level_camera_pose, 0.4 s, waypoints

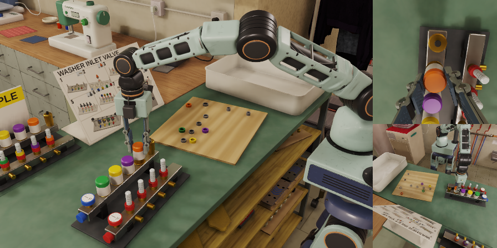R -158 635 915, 1 100 0, 98 -1 -19, 36. Base. Camera 765, -1 52 86, 100 1 0
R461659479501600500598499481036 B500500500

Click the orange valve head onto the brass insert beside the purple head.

R460664479501600500598499481000
